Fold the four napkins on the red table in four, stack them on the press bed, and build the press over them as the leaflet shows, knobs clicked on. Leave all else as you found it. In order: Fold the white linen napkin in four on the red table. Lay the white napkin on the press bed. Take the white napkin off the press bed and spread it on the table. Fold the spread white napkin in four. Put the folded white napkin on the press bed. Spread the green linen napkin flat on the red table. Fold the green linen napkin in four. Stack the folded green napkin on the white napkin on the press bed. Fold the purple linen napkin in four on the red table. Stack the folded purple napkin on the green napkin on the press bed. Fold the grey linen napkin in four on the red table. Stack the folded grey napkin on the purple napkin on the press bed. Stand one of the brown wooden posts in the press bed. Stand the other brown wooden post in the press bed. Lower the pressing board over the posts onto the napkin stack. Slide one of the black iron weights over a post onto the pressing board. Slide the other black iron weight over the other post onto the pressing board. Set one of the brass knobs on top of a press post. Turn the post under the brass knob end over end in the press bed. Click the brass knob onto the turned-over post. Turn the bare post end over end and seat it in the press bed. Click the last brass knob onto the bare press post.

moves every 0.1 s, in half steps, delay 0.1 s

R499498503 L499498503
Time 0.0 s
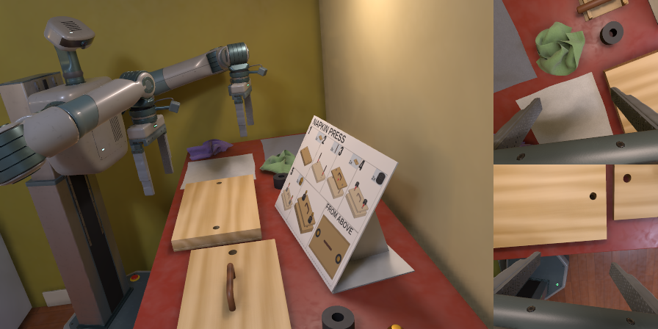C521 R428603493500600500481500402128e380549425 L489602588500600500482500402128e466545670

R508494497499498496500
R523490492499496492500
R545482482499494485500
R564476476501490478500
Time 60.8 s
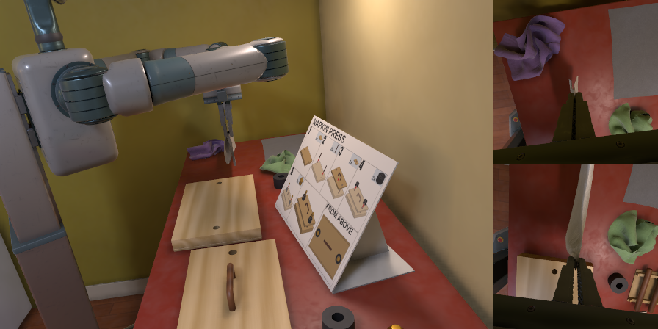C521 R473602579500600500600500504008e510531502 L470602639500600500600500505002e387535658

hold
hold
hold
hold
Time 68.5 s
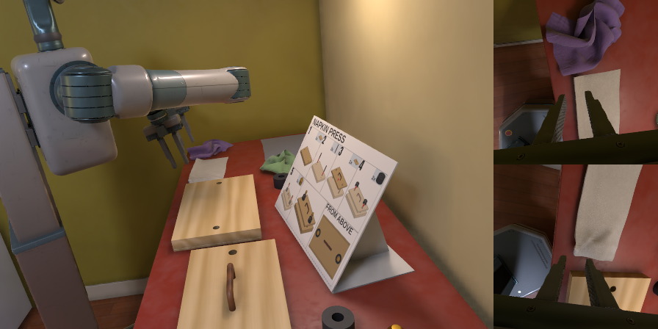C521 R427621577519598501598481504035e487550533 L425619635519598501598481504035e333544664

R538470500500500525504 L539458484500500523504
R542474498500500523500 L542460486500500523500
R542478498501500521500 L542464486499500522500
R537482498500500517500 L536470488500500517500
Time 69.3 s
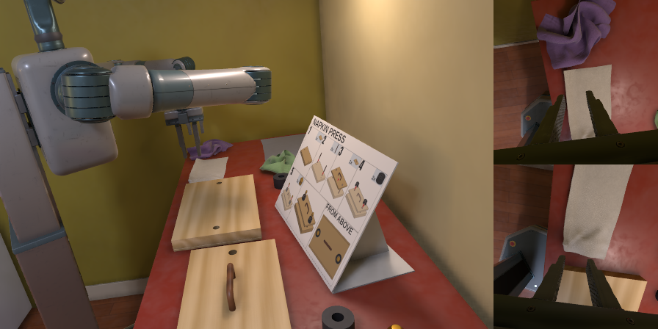C521 R438615577500600501600500504039e499549519 L435610632500600500600500504039e357542665

hold
R501498497
hold
hold
R503498497498508501500 L497500497502508499503
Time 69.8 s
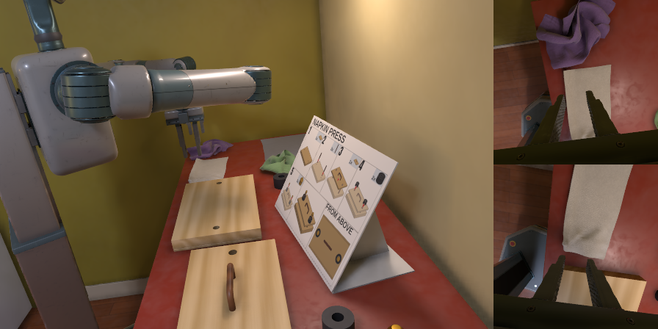C521 R438615577500600501600500504039e499549518 L436610632500600500600500504039e358542664

R509498497498518501503e501510496 L493500498502518499504
R516500499496530501500 L489502498504530499500
R522500501494538502500 L486504496504538499500
R524502502494544502500 L485506494504542499500
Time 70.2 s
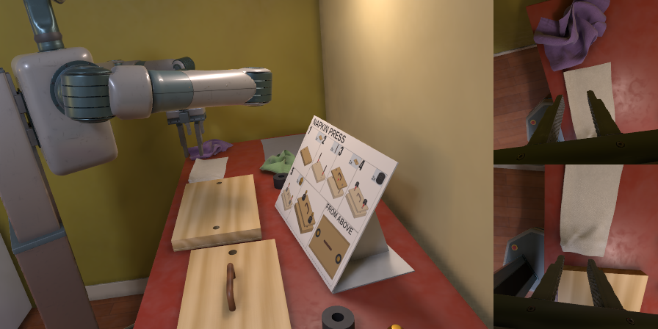C521 R440615577499600499600501491042e499550517 L434611632501600502600500490043e356542665

R525502504494546502504 L485506494504544499503
R525502504494546502500 L487506494506546498500
R523504507494546502500 L487508494506546498500e490496501
R522504509494544502500 L489508491506546498500
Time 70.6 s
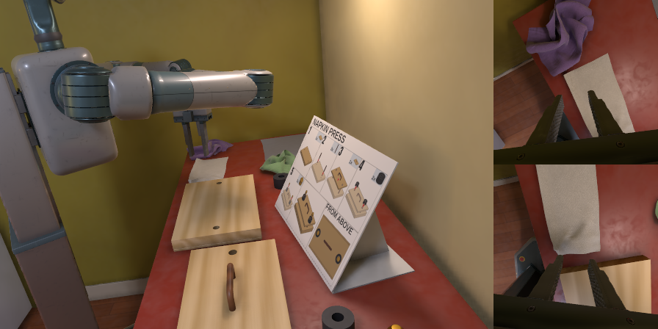C521 R444616578497600496594501465046e500552516 L432612631502600504594499465046e354542665

R520506510494544502503 L489508493506544498503
R521504512494544502500 L490510491504546499500
R521506512494546502500 L490510489504546499500
R519506512495546504500 L492512488504546499500
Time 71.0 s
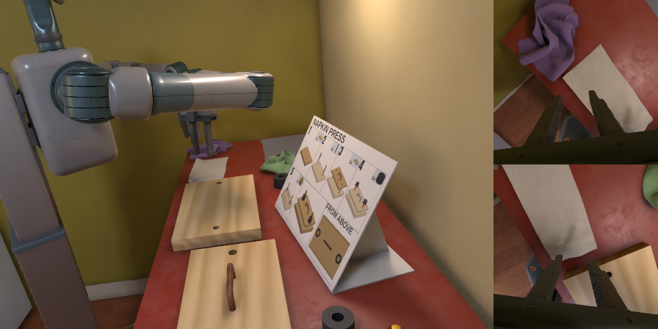C521 R448617581494600493581500442049e500553516 L431614630505600505581500442049e352542665

R519506512496546506500 L492510488505544496500
R519506517494546508500 L492512484504544494500
R519508519494544508500 L492510477504544494500
R519510523494544508500 L494512470502544495500
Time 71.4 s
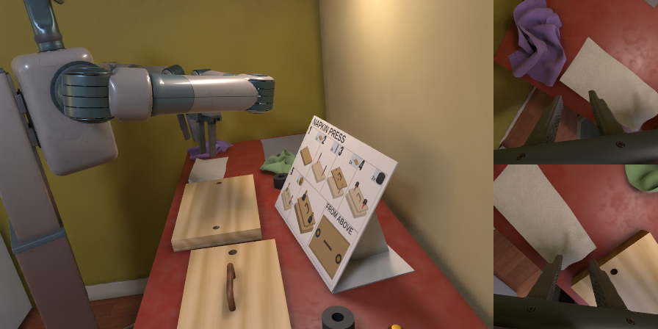C521 R451619584488599492563501423049e500555515 L429616628509599506564499423049e350543665

R517510526494544508500 L495512466502544495500
R517512530495544510500 L498514463502544495500
R514514533495544510500 L497516461504546494500e502506499
R510516537495544510500 L498520456504546494500
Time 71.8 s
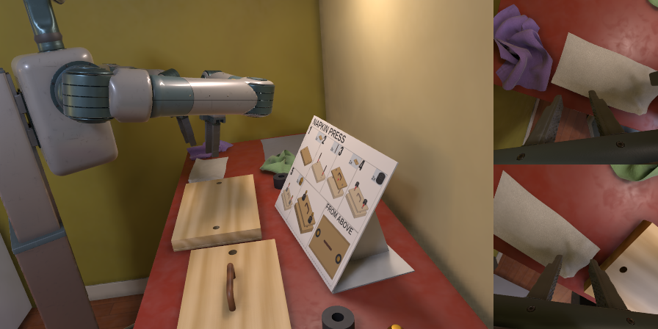C521 R454621589481598492542501409049e499558515 L429619623513599505542499409049e349545665

R505520540495544510500 L499524454504544494500
R501528546497544510500 L503532453502542493500
R497538554499542509500 L506542451500540494500
R497548558500538506500 L509554452500538494500
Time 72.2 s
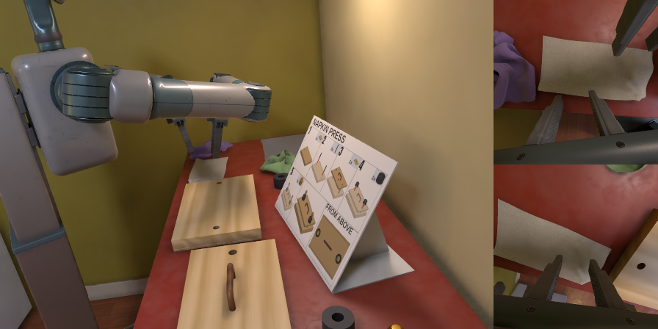C521 R455625597473596495518500402049e496562518 L429624616518598503518500402049e351547664

R495554559500532506500 L512558454501534496500
R497550552499526504500 L511554458501526496500
R495542542501520504500 L509544465501520497500
R498524526 L505528477
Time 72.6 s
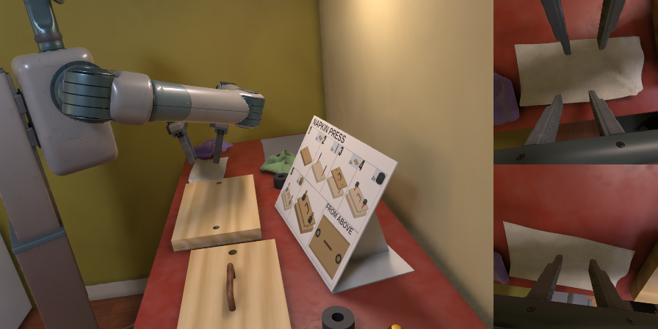C521 R454634606469595499501499400049e490566523 L431634609520598500502500400049e354553663

R498510511503506501500 L502512487499506498500
hold
L499498498
hold
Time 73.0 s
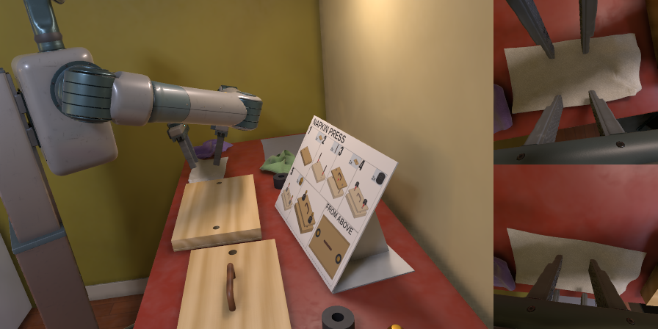C521 R454636608469595500499500400049e489567523 L431635608521598499499500400049e355555663

hold
R501510496 L501510497
R501522496 L501522497
R501532496 L501534497e507514496
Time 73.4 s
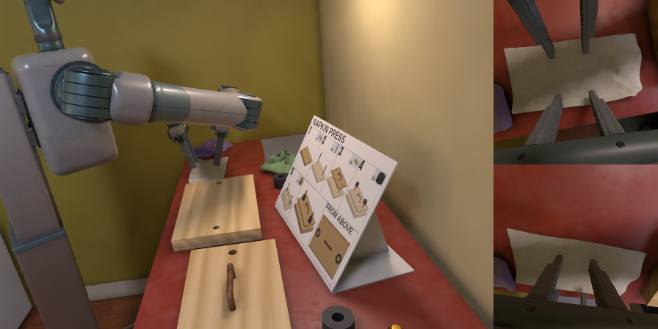C521 R454637608469595501499500400049e489568523 L432637608521598499499500400049e355556663

R501532497499500498500 L501534497502500499500
R501522497 L502524499
hold
hold
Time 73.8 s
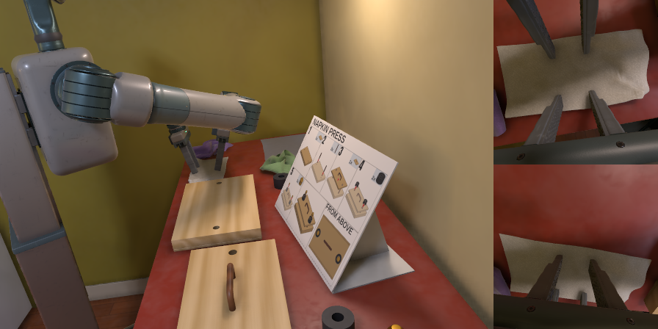C521 R454642608469595500499500400049e488570523 L432642608521598500499500400049e355557662

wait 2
R499500498 L499500496
R499504498 L499502496
R499506496 L499504496
R499506496 L499506498
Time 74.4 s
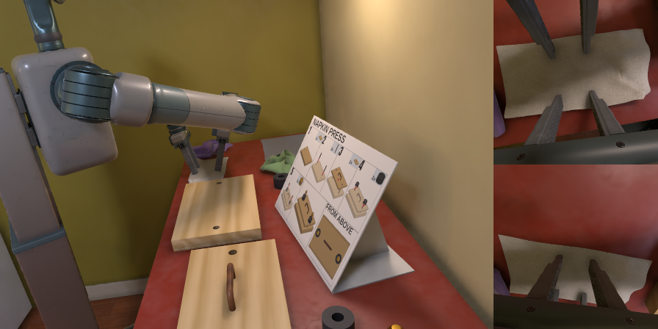C521 R454642608470595500499500400049e488571524 L432642608521598500499500400049e355558662

R499506496 L499506498
R499504498 L499506498
R499506498 L499506498
hold
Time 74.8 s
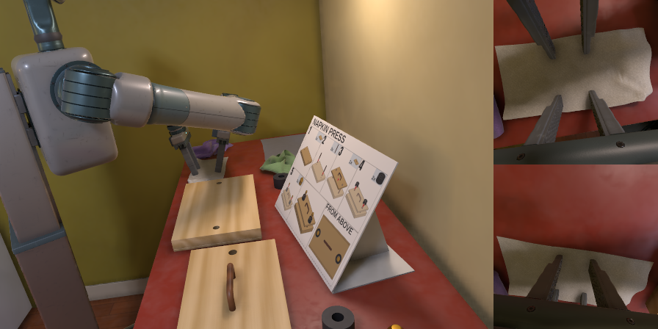C521 R454643608470595500499500400049e488571523 L432643608521598500499500400049e355558662

R499506498500500500495 L497504499500500500495
R499504498
hold
hold
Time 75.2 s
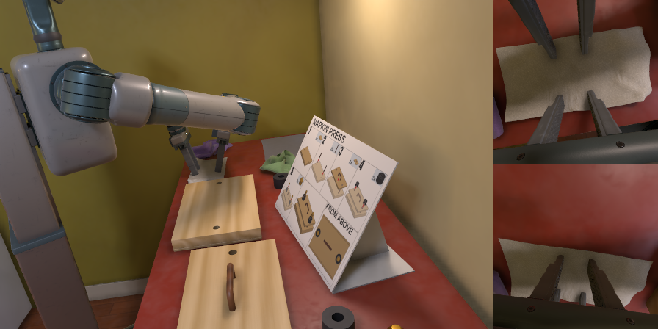C521 R454643608470595500499500400044e487571524 L432643608522598500499500400044e355558662

R499504496500500500495 L499504498501500502495
hold
hold
hold
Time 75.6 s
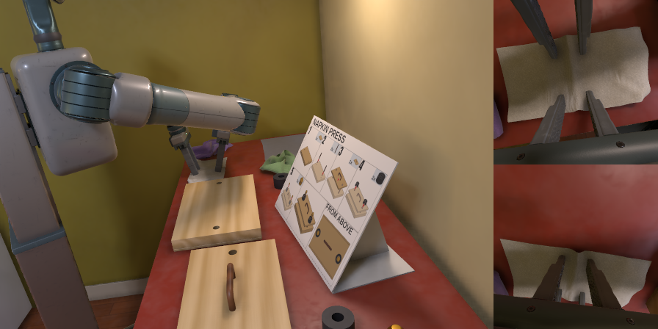C521 R454643608470595501499500400040e487571524 L432643608521598500499500400039e356558662

R499504496500500500494 L497504499500500500495
hold
hold
hold
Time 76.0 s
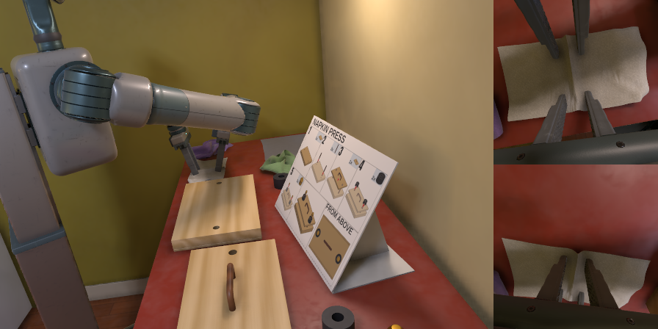C521 R454643608470595501499500400034e488571523 L432643608521598500499500400034e355558662

R501504496498500501495 L497502499501500502494
L497504499
hold
R501504497500500500500
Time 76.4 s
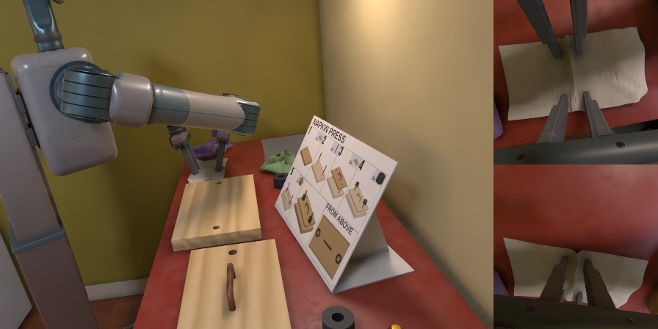C521 R454643608469595500499500400029e487571524 L432643608521598500499500400028e355558662

R501504496500500500495 L500504500502500499495
hold
hold
hold
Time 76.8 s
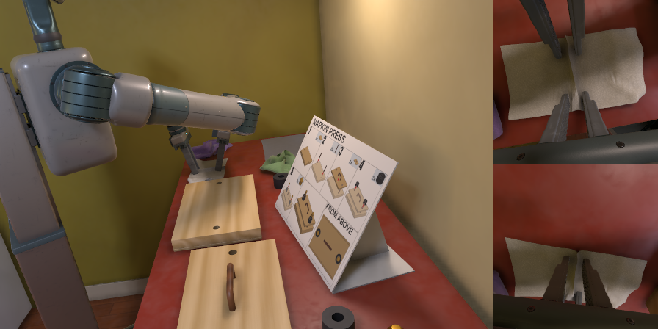C521 R454643608469595500499500400024e487571524 L432643608521598500498500400024e355558662

R501506497500500500495 L498504501500500500495
hold
hold
R501504496 L497504499
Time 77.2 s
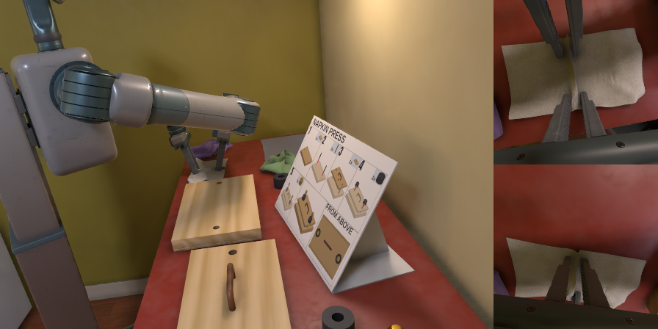C521 R454643608469595500499500400020e487571524 L432643608522598499498500400019e355558662

R501504496499500498494 L497504499501498502494
hold
L497506499
hold
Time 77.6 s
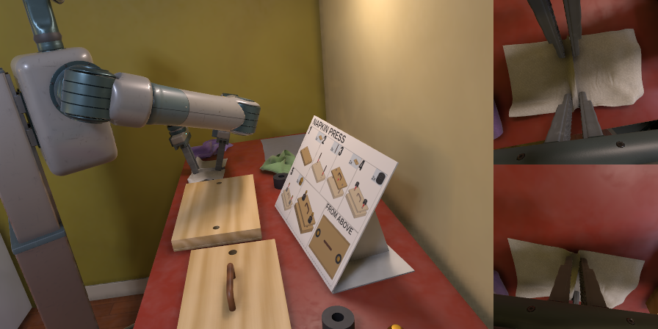C521 R454643608469595500499500400014e487571524 L432643608521598500499500400014e355558662

R501504496500500500493 L497504499501500502493
R501504497500500500493 L497504499501500502493
R501504496500500500495 L497504499500500500495
L497504499500500500495
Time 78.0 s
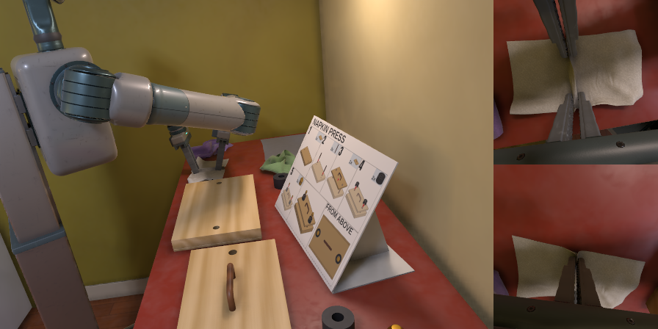C521 R454643608469595501499500400002e488571523 L432643608521598500499500400010e355558662

R501506496 L497506499500500500495
hold
R501504496 L497504499
hold
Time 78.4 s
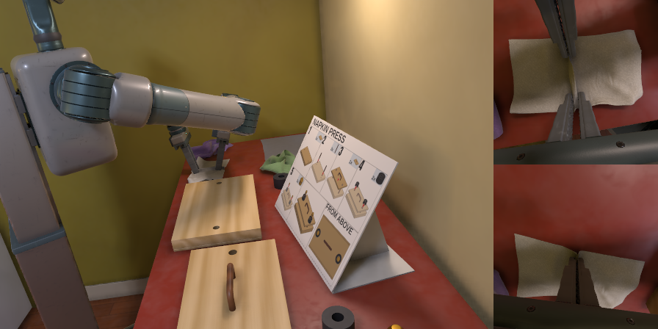C521 R454643608469595501499501400002e488571523 L432643608522598500499500400007e355558662

hold
R501506496
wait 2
R501494496 L497492497
R501480496 L497478497501500502500
R501458496 L497458499
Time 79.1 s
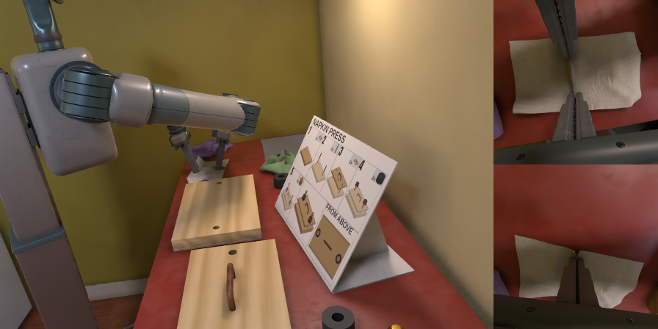C521 R454642608469595500499500400002e488571523 L432642608521598500499500400003e355558662

R501440497 L497440499
R502430495 L497430497
R502430495498500501500 L499428496503500501500
R503430497 L499430496
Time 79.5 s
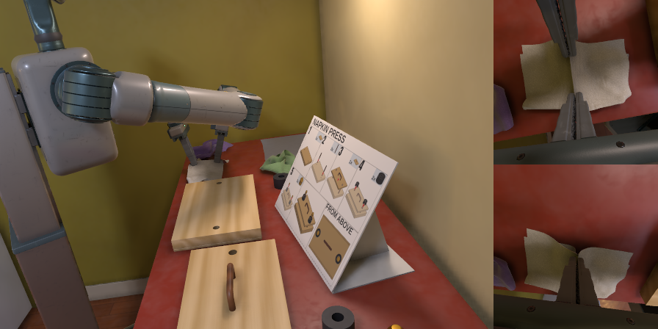C521 R454632607469595500499500400002e490566523 L432632608521598500499500400003e355553663

R506430500 L503430497
R510428499499498498500 L506430500501498502500
R515428499 L512430498e516460505
R522428501499496498500 L518428498501496502500e523458505
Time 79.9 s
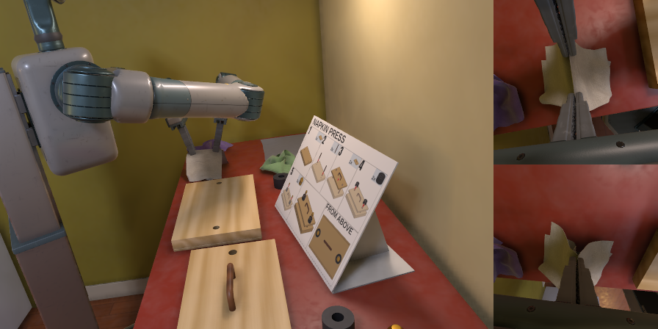C521 R455621608469595500499499400002e492559524 L433621608521598501500501400003e357547664

R526430502 L523430499e525458504
R530432502500496500500 L527432499
R533434503 L530436500500498500500
R535438503 L532438500500498500500
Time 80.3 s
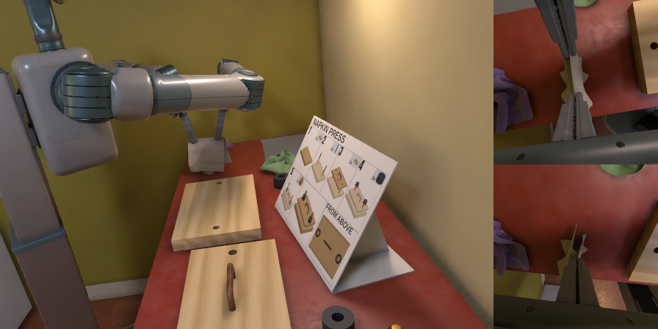C521 R460610609469595499501499400002e493552525 L437610608520598501501501400003e361541664

R537442504499498498500 L534442501500496500500
R542446505 L540446501
R548450505499496498500 L545452501
R550456504 L548458505500498500500
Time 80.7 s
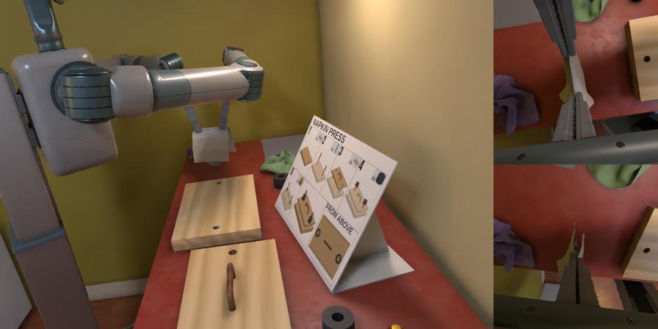C521 R466601610469595498502499400002e494546526 L444601609520598501503501400003e366536664

R550464504 L548462505
R543470502 L541470503500498500500
R534478501 L532478502
R521486499 L519486500
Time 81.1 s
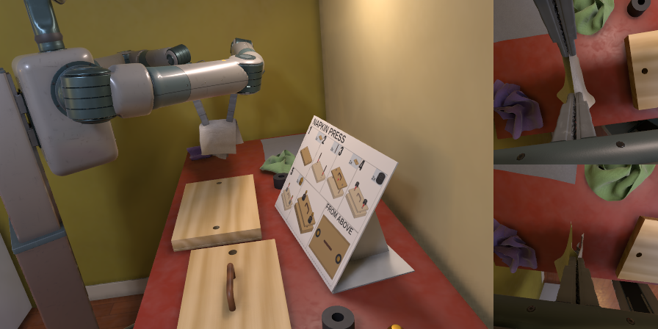C521 R474596611469595498503499400002e493542527 L451596610521598501504500400003e372534663

hold
hold
hold
hold
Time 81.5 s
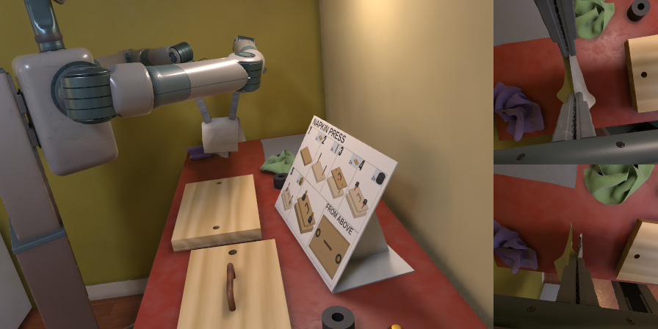C521 R475595611469595498503499400002e493541528 L453595610521598501504500400003e373533662

hold
L499500496501500502500
hold
hold
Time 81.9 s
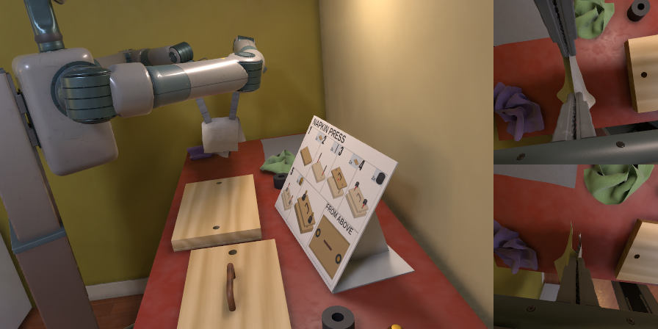C521 R475595611469595498503499400002e493541528 L453595610520598501504500400003e373533662

hold
hold
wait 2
R501506491502498499500 L499506492
R502514487 L502516487
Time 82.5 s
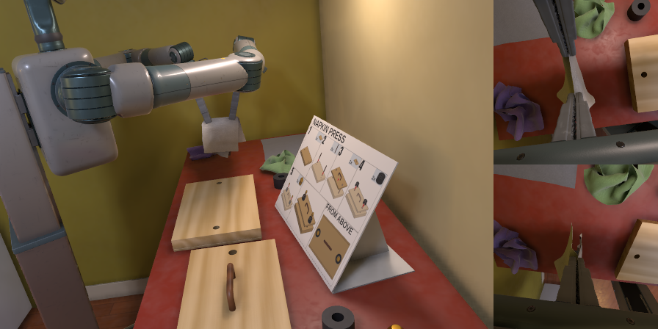C521 R475595611469595498504499400002e493541527 L453595610520598501504500400003e373533662

R505526477 L503528478
R505534471 L507536470
R505538466 L507540466
R505540465502500499500 L507540466e530518490
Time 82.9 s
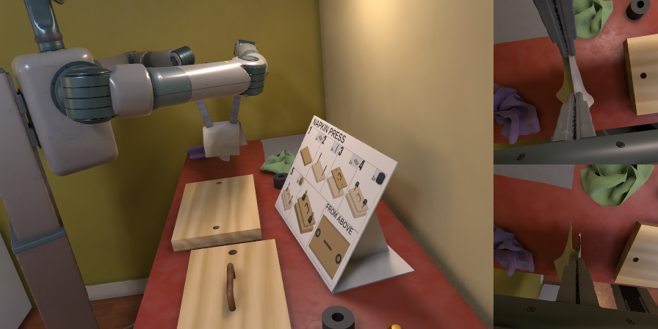C521 R476600607469595498504500400002e496545523 L454600606520598501504501400003e377536661

R503538467 L505538466e526520491
R502534470 L507534470e523520492
R502528474 L504528475
R502520480 L504522480
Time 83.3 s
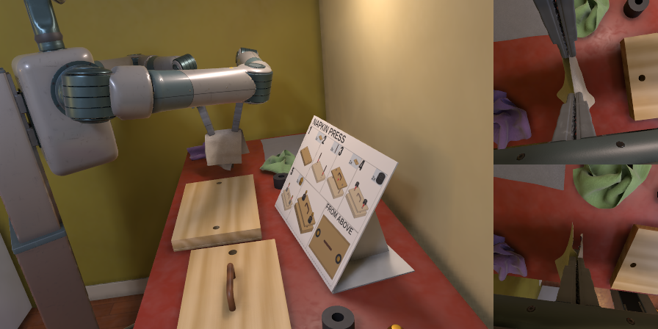C521 R477606602469595499504500400002e499549518 L455606602520598501504501400003e381539660

hold
R499504492
hold
R499500496
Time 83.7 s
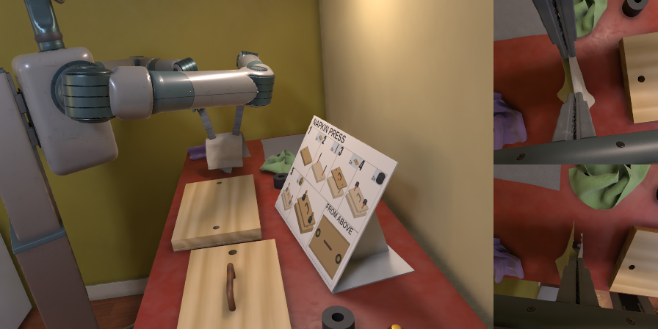C521 R477608601469595499504500400002e500550517 L455608600520598501504500400003e382541659

hold
hold
hold
hold
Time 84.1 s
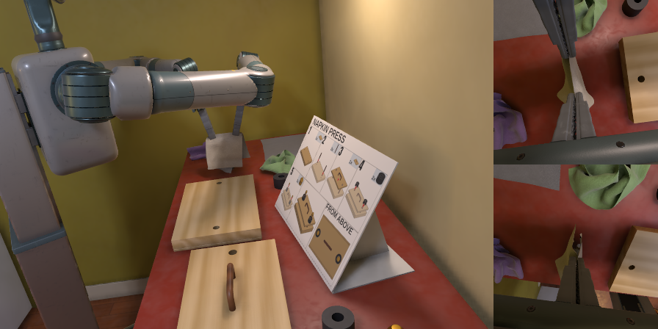C521 R477608601469595499504500400002e500550517 L455608600520598501504500400003e382541659

B499498500
B493492500
B485483500
B476472500
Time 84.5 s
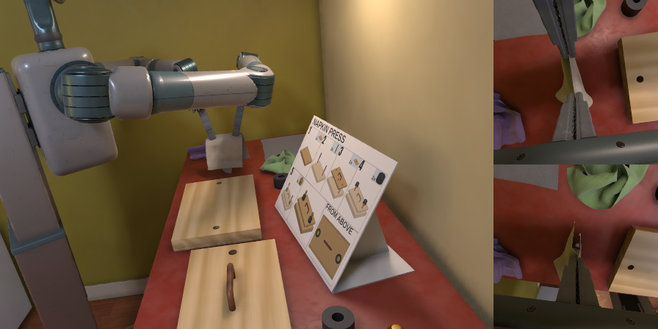C521 R477609598469595498504500400002e499550512 L455609597520598501504500400003e382541655

B469463500
B463456500
B460453500
L500500500500498500500 B459452501
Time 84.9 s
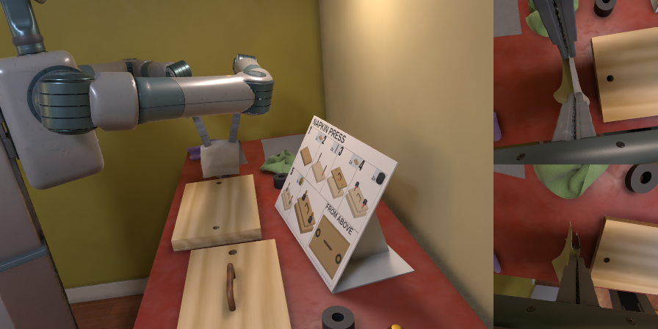C521 R474608573469595499504501400002e497550489 L452608572520598501504501400003e379540632

B460454501
B463458500
B469464500
B476471500
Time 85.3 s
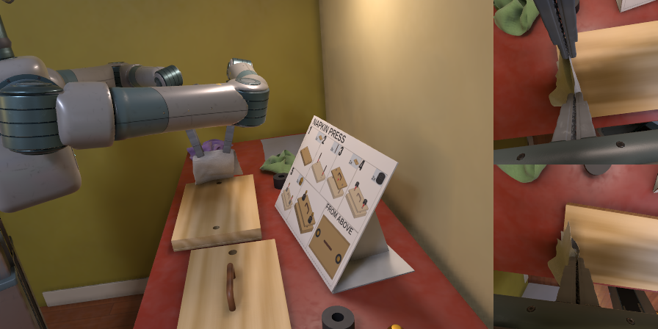C521 R470608550470595499504501400002e493550466 L448608549520598502505501400003e375541608

R501500502 B484481500
B493492500
hold
hold
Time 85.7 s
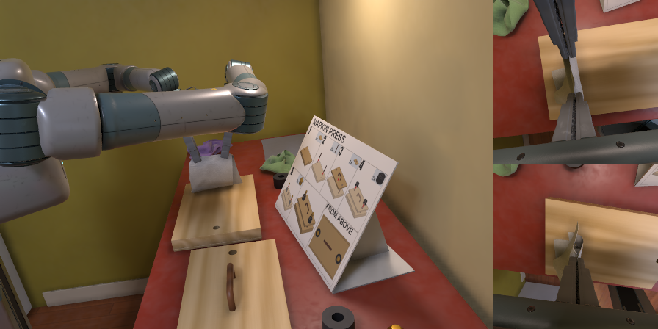C521 R470608543469595499504501400002e492550460 L448608542520598502505501400003e374541601

B500500500
hold
hold
hold
